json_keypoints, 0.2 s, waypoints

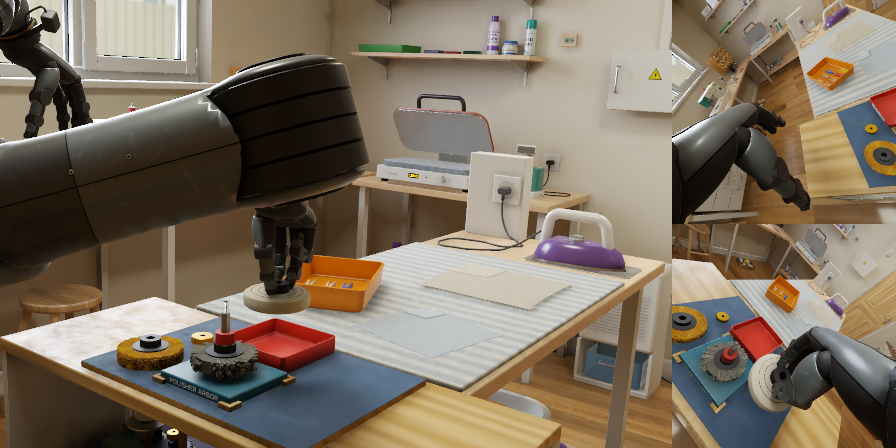R 546 -317 1022, -1 0 -100, 100 -2 -1, 22, tips 17 29 123, 25 67 124, 6 67 124, -14 42 57. L 616 73 1193, 0 0 -100, -100 0 0, 96, tips 17 13 122, 29 -106 123, 6 -107 125, -18 -107 121. Camera -351 -669 1291, 94 29 -19, 30 -95 4
{"right": {"points": [546.6, -317.5, 1142.4, 524.9, -316.8, 1022.6, 566.4, -317.8, 1022.3], "thumb": [16.8, 29.0, 122.6], "index": [25.4, 67.5, 123.8], "middle": [5.6, 66.6, 123.7], "ring": [-13.5, 42.3, 56.6]}, "left": {"points": [615.8, 73.3, 1312.8, 557.6, 73.2, 1192.8, 673.6, 73.2, 1192.7], "thumb": [16.9, 12.7, 122.0], "index": [29.1, -106.0, 123.5], "middle": [5.6, -106.9, 124.6], "ring": [-18.0, -107.0, 121.0]}}

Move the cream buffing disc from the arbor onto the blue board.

{"right": {"points": [532.8, -350.4, 1112.2, 518.3, -350.1, 992.4, 545.1, -350.7, 992.1], "thumb": [18.9, 46.4, 117.4], "index": [24.4, 59.5, 121.7], "middle": [5.6, 59.9, 121.2], "ring": [-13.3, 41.5, 57.0]}, "left": {"points": [616.0, 74.3, 1312.5, 557.9, 74.1, 1192.6, 673.9, 74.2, 1192.5]}}
